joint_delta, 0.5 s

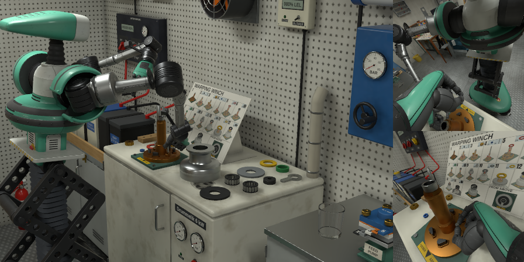R joints -65 140 32 105 67 13 82, 474 -54 880, -23 66 -72, 94 33 0, 0, tips 18 35 106, 19 55 108, 7 44 65, -10 42 58, -21 41 53. L joints 89 27 -65 89 125 -106 -52, 374 44 1106, -20 17 -96, 64 77 0, 0, tips 14 -40 123, 17 -52 126, 6 -44 69, -10 -41 61, -22 -40 55. Torso joints 270. Base. Camera -666 -1875 1595, 55 78 -29, 82 -58 0

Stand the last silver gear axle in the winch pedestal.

R499511491493512513498500t500503498i501496498m500500499r499501499l500500500 L501500500501500500500500t501497499i500504499m500500501r500500500l500501501 B500500500
